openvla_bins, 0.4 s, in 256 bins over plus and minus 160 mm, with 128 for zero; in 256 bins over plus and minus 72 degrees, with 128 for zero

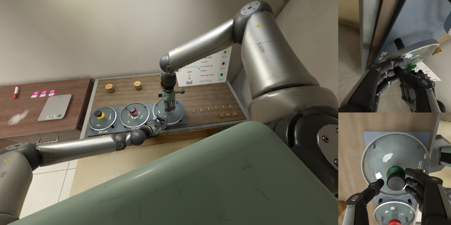R -6 -52 742, -1 50 86, 23 84 -49, 48, tips 0 -33 145, 23 31 147, 0 32 147, -23 31 146. L -37 56 728, 49 -27 83, -51 -86 3, 0, tips 0 7 140, 23 10 139, 0 -4 146, -23 4 142. Base. Camera 732, 0 -51 -86

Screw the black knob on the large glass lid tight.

127 130 128 129 88 59 96 128 128 128 128 128 128 128 128 128 128 128 128 128 128 128 128 128 128 0 128 145 137 128 121 132 128 119 133 128 119 133 128 128 128
